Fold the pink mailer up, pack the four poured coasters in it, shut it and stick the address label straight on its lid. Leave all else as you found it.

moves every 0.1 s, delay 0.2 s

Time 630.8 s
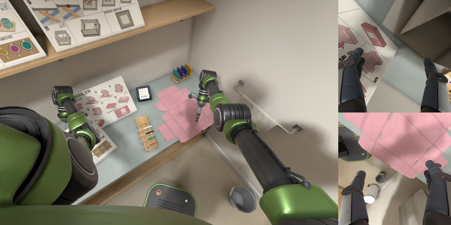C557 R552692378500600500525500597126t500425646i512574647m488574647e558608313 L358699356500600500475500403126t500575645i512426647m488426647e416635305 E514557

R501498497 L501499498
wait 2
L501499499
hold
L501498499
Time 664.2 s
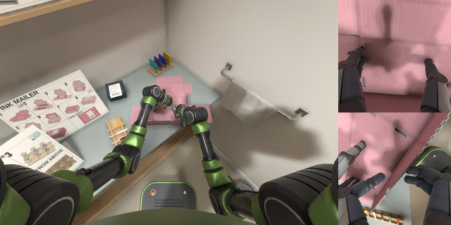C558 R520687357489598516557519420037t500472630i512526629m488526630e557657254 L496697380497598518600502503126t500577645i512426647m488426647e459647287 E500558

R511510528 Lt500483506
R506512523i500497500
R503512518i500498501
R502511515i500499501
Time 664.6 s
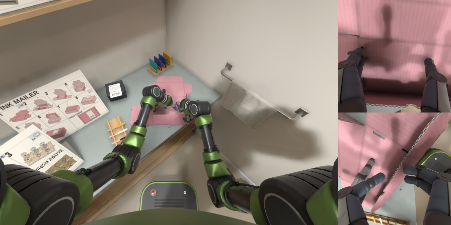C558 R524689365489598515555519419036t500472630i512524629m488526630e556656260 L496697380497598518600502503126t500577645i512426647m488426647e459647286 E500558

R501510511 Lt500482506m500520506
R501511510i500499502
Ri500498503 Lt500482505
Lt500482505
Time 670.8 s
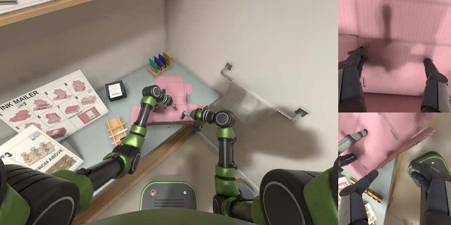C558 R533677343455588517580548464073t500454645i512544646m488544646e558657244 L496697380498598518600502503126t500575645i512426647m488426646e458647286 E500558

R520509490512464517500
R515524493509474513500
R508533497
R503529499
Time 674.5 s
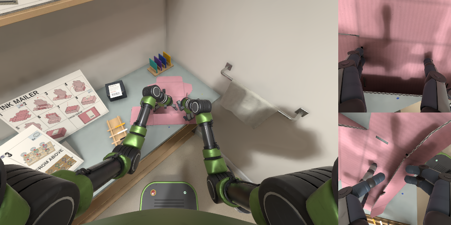C558 R525691368489598515556519420039t500472630i512530630m488527631e556656263 L496697380498598518600502503126t500576646i512426647m488426647e459647286 E500558

Ri500493500
Ri500492501
Ri500490501
Lt500479506m500521506
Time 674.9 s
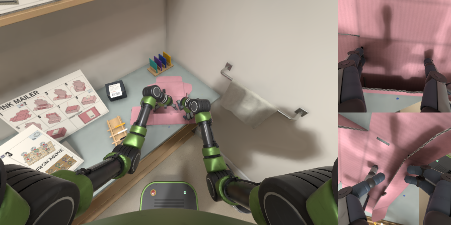C558 R525691370490598515556518419039t500472630i512531629m488527631e555656264 L496697381497598519600502504126t500576646i512426647m488427647e459647287 E500558

Ri500489502
Ri500488502
Ri500487502
Ri500486502
Ri500486502 Lm500521506
Ri500485501
Ri500485501 Lm500520505
hold
Ri500485500
Ri500484500
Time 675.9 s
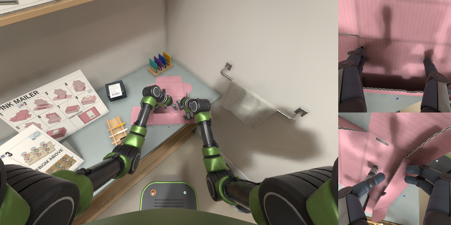C558 R525691370490598515556518419038t500472630i512529631m488527631e555656264 L496697381497598519600502504126t500575646i512426647m488426647e459647287 E500558

hold
hold
Ri500484500
Ri500484499 Lt500481505
hold
Ri500483499
Lt500481506m500519505
Ri500483499
hold
Ri500483498 Lt500482506
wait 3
Lm500518505
Ri500483498
hold
Lt500483506
hold
hold
Lm500517505
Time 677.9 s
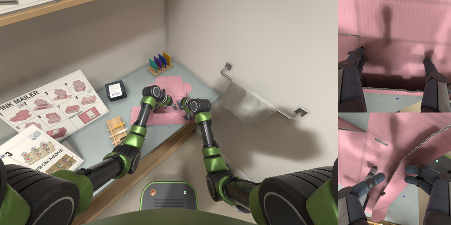C558 R525691370490598515556518419037t500472630i512527630m488527631e555656264 L496697381498598519600502504126t500574646i512426647m488427647e458648287 E500558

hold
Lt500483505
hold
Lt500484505
Ri500483498
Lm500517505
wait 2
Ri500483497 Lm500516505
Lt500485505
hold
Ri500483498
Lm500516504
hold
R498505505 Lt500486504
R499500501 Lm500515504
R500495496500497501500i500484499
R500490488
R501488480i500493500
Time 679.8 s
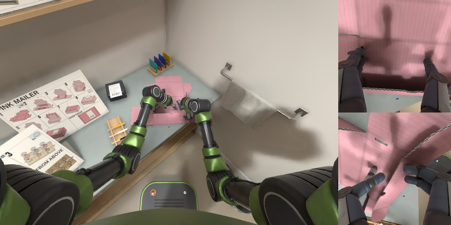C558 R525691369490598516556519419033t500472629i512519629m488527631e555656263 L496697381497598519600502504126t500575645i512426647m488427647e458647287 E500558

R501488474i500499500
R501491470i500503501
R501494473i500507502 Lt500486505m500514504
R502497475i500509502
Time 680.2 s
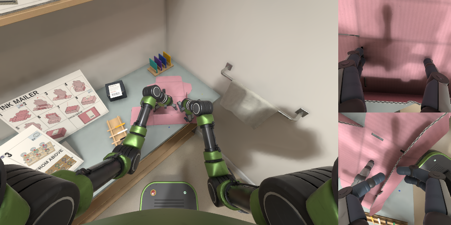C558 R526687362489598516557519420030t500472629i512513629m488527631e557657257 L496697380497598518600502504126t500575645i512426647m488427647e459647286 E500558

R502498478i500509502
R501499480i500509501
R501499485i500506500
Lm500513504
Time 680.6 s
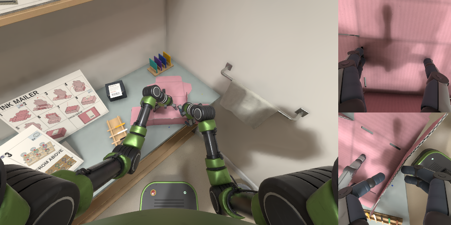C558 R526686355489598515558519420035t500472629i512523631m488527631e558657250 L496697380497598518600502504126t500575645i512426647m488427647e459647286 E500558

Lm500513505
Lt500486506
hold
hold
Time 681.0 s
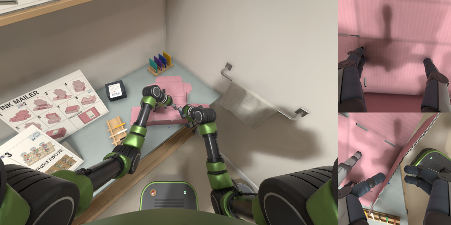C558 R526686353489598515558519420037t500472629i512526631m488527631e558657248 L496697380497598518600502504126t500575646i512426647m488427647e459647286 E500558

R503488494502495503500t500496500i500504500m500504500 Lm500512504
R507478489504488506500t500488510i500513510m500513510 Lt500487504
R514476484507478511500t500484516i500517516m500517516 Lm500512503
R519481484510470515500i500514514
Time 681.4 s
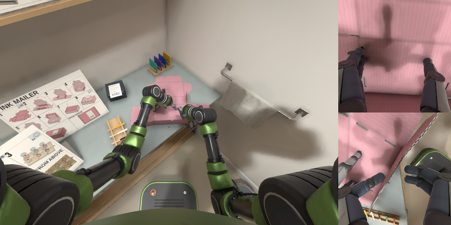C558 R527683351486598516560521423044t500468631i512530633m488530632e558657247 L496697380498598518600502504126t500574646i512426647m488427647e459647286 E500558

R522487485512464518500t500492507 Lm500512503
R523490486513461519500t500497502
R524491487514460520500 Lt500488504m500511503
R524492488514459520500
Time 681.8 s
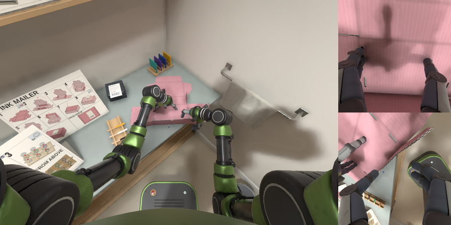C558 R532678346464592518577540451072t500455645i512544646m488544646e558657245 L496697380498598518600502504126t500574646i512426647m488427647e458647286 E500558

R523499489513461520500
R521509490512465518500
R515524493508475513500 Lt500488504m500511504
R508533497
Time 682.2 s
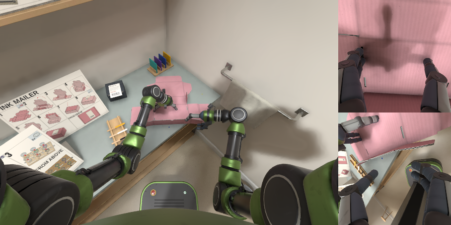C558 R539677342440580510579560492073t500454645i512544647m488544646e561657254 L496697380498598518600502504126t500574646i512426647m488427646e458647286 E500558

R503529499
R501518500
R500508500500499500500 Lt500489504
hold
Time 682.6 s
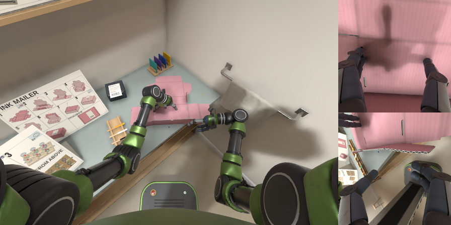C558 R540685341434575505575566504073t500454645i512544647m488544646e562656258 L496697380498598518600502504126t500574646i512426647m488426647e458647286 E500558

Lt500489503
hold
R500501501
R501502505 Lt500490504m500510504
R501502511500499500500
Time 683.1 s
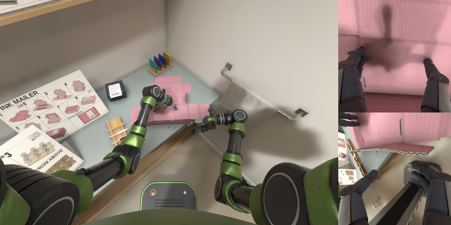C558 R540686342434575505575566504073t500454645i512544647m488544646e562656258 L496697380497598518600502504126t500575645i512426647m488426647e458647286 E500558

R504501519 Lm500510503
R506499527
R507498531
R506497534 Lm500509503
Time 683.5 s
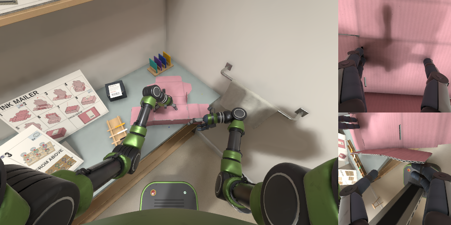C558 R541687346434575505575566505073t500454645i512544647m488544646e564656263 L496697380497598518600502504126t500575645i512426647m488427647e459647286 E500558

R501497536
R495497538
R485497537
R477497534 Lt500490504m500509503
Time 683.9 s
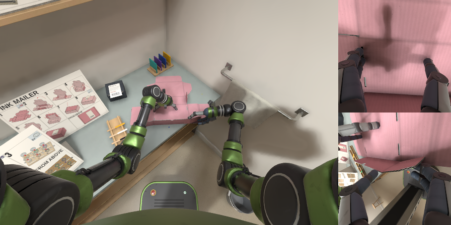C558 R542686357434575504575566504072t500454645i512544647m488544646e567653273 L496697380497598518600502504126t500575645i512426647m488427647e458647286 E500558

R470497527
R465498519 Lm500508503
R465498510
R468499503
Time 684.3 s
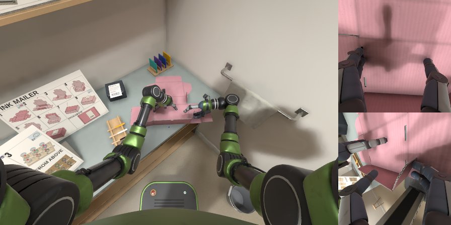C558 R534685366434575504575566505073t500454645i512545647m488544646e566650281 L496697380497598518600502504126t500575646i512426647m488427647e458647286 E500558

R472499496
R475500492 Lt500491504
R477500489
R480501487 Lm500508502
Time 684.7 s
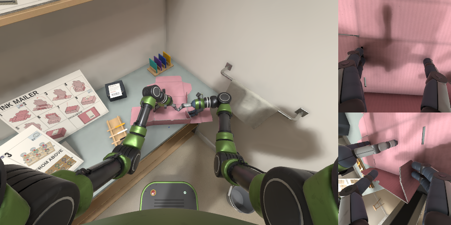C558 R525685366434575504575565505074t500454645i512544647m488546646e563651279 L496697380497598518600502504126t500575646i512426647m488427647e458648286 E500558

R483501487m500498500 Lm500507502
R487501487 Lt500491503
R491501491
Rm500497500
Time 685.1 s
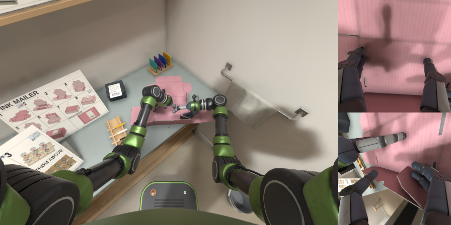C558 R519685362434575505575565505073t500454645i512544647m488545646e561653275 L496697380498598518600502504126t500575646i512426647m488427647e459648286 E500558

hold
hold
Lm500506502
hold
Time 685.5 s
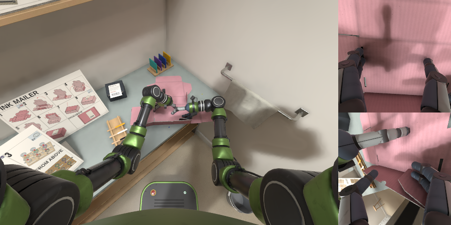C558 R518685361434575505575566505073t500454645i512544647m488544646e561653274 L496697380498598518600502504126t500575646i512426647m488427647e458648286 E500558

hold
Lt500492503
hold
Rm500499501
hold
Lm500505503
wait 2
R513490509t500508490i500492489m500492489 Lt500492502m500505502
R525479517t500513485i500488485m500489484 Lt500493502
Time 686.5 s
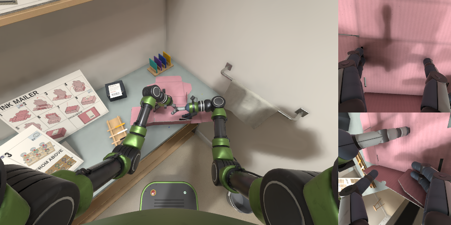C558 R518685361434575505575566505072t500454645i512544647m488543647e561653274 L496697380497598518600502504126t500574646i512426647m488427647e458647286 E500558

R534464518t500512486i500489486m500490485 Lm500505501
R537457513501500499500t500511491i500490492m500491491
R543463510505502493500t500505499i500497499m500498500 Lm500504501
R550476510510504485500t500512495i500491497m500492498
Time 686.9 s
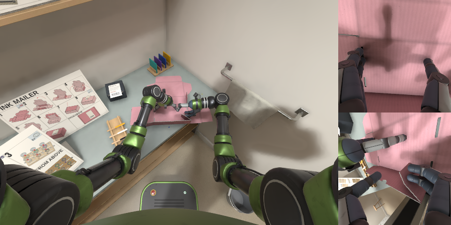C558 R525678365434575505575566505048t500467632i512532633m488532632e563651279 L496697380497598518600502504126t500575645i512426647m488427647e459647286 E500558

R556495512516506478500t500502499i500498499m500497499 Lt500493503m500504501
R560511514519507473500t500500499
R561522515521508471500
R562527515521509470500m500501500
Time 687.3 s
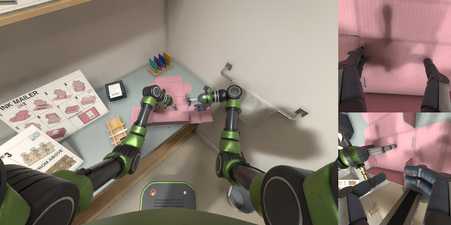C558 R540672369446583516584553508033t500475628i512525630m488526631e566651278 L496697380497598518600502504126t500575645i512426647m488427647e458647286 E500558

R560532514521508471500
R556538513519508473500 Lt500493504
R542547509514506479500 Lm500503502
R526553506509504486500
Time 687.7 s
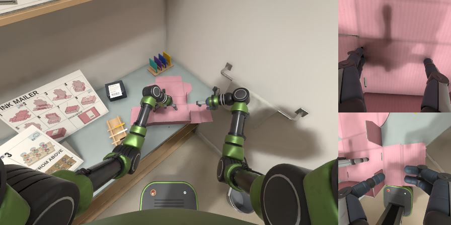C558 R560680374476589539597523508037t500472629i512527630m488526630e566653272 L496697380497598518600502504126t500575645i512426647m488427646e458647286 E500558

R512549502 Lt500493503
R503539501
R498524500 Lt500493502
R495512499 Lm500502501
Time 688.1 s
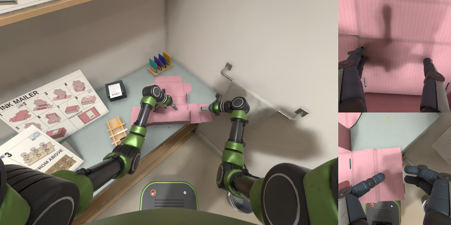C558 R569695377490587549600508506037t500472629i512527630m488526630e565654268 L496697380498598519600502504126t500575646i512426647m488427647e458647286 E500558

R494505499 Lm500502500
R494502499 Lt500494502
R495500500
R496500500
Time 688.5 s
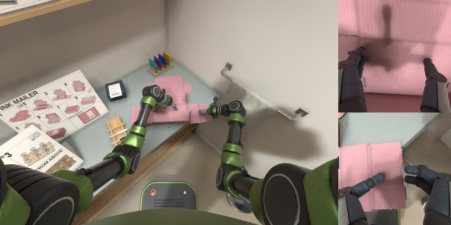C558 R567700377491586549600507506037t500472629i512527630m488527630e565655267 L496697380497598518600502504126t500574646i512426647m488426647e458647286 E500558

R497500500 Lt500494502
Rm500498500
Rm500497499
Rm500496499
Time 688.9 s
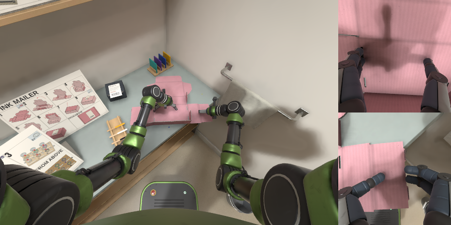C558 R566700376491587549600507506038t500472629i512527630m488529631e564655267 L496697380498598518600502504126t500575645i512426647m488426646e458647286 E500558

Rm500495499
hold
R498500500 Lt500495502
R497500500m500494499
R495500500
Rm500493498 Lt500495503m500502502
Rm500492498
hold
Rm500491498
Rm500490497 Lm500502500
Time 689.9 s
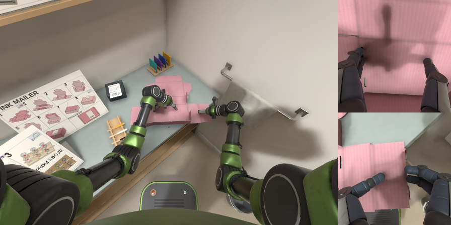C558 R566699377492587549600507506039t500472629i512527630m488530631e564655267 L496697380497598519600502504126t500574646i512426647m488426647e458647286 E500558

Rm500489497 Lt500496501
hold
Rm500488497 Lm500501500
hold
R497499500m500487496
R497498500
R497496500m500487496
R496495500m500487496 Lt500496502
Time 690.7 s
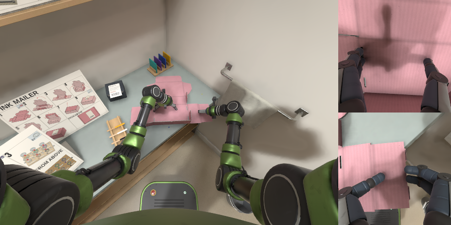C558 R566699377492587549600507506038t500472629i512527630m488529631e564655267 L496697380498598518600502504126t500575646i512426647m488426646e458647286 E500558

R496493500m500486496
R495490499 Lt500497502
R494486499 Lm500501501
R492483500m500486495
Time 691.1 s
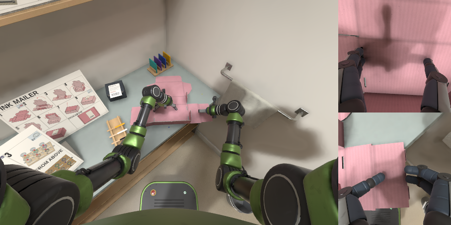C558 R566697376492587549600506506038t500472629i512527630m488529632e564655267 L496697380498598518600502504126t500575646i512426647m488426646e458647286 E500558

R489479500m500485494 Lt500497501
R485477499
R480476499m500484494
R477479499m500484494
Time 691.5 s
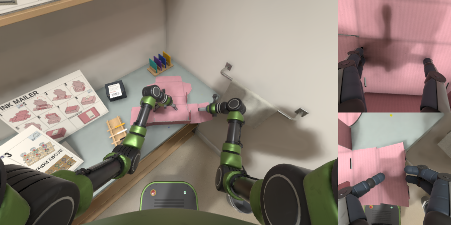C558 R564691377492586550600506506038t500472629i512527630m488529631e564655267 L496697380497598519600502504126t500575646i512426647m488426647e458647286 E500558

R481486499 Lt500497501
hold
Rm500491498 Lt500497501
Rm500496500
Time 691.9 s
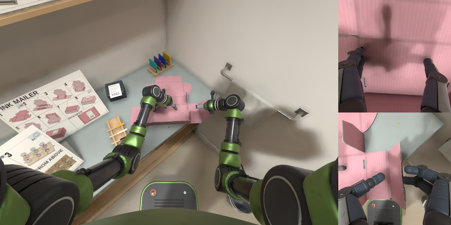C558 R559685376492587549600506506033t500472629i512527630m488518626e563655268 L496697380497598518600502504126t500575645i512426647m488427647e458647286 E500558

Rm500500501 Lm500500499
Rm500503502
R501500500500500501500m500505502 Lm500499499
R513503501500500507500m500506502 Lt500496502
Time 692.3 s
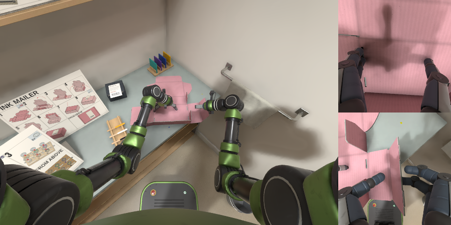C558 R559686376491587549600507506032t500472629i512527630m488517627e563655267 L496697380497598518600502504126t500576645i512426647m488427647e458647286 E500558

R526508502500500513500m500506502
R531517502499500517500m500505502
R529525502499500519500m500505501 Lt500495502m500498500
R519529501499500514500m500503501
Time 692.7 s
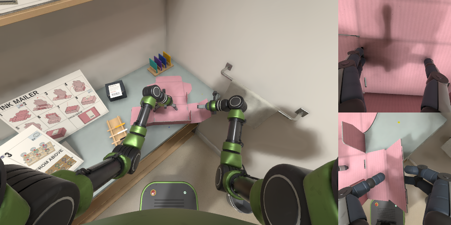C558 R564688376482585549598517506036t500472629i512527630m488524630e566654269 L496697380497598518600502504126t500576645i512426647m488427646e459647286 E500558

R509529500
R499521500
R491513499500500501500
R484504499
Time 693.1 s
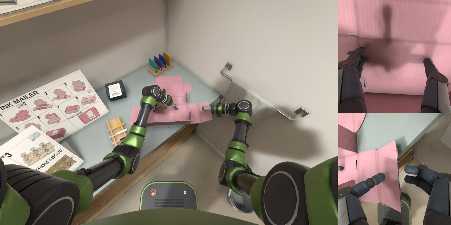C558 R568696377472583548596529506037t500472629i512527630m488527631e568653271 L496697380498598518600502504126t500575645i512426647m488426647e458647286 E500558

R480498498
R479488499500500497500
R481478499501500495500
R481467499501500491500
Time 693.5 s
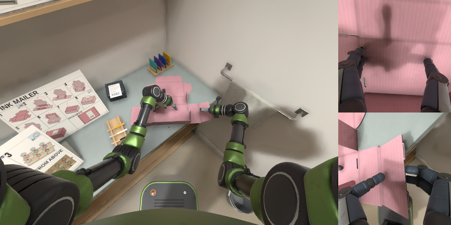C558 R563696376472583548596529506037t500472629i512527630m488527631e566654269 L496697380497598518600502504126t500575645i512426647m488426647e458647286 E500558

R479460498501500487500 Lt500496502
R473456498501500485500i500499500
R466455498501500485500 Lm500498499
R459457498501500489500i500498500
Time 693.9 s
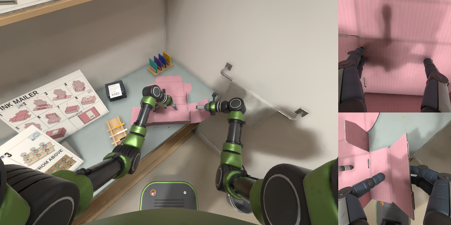C558 R557686376482585549598517506038t500472629i512528631m488527631e563655267 L496697380497598518600502504126t500575645i512426647m488426647e458647286 E500558

R453460497
R447467497500500497500
R441474496i500498499
R440483497m500499499
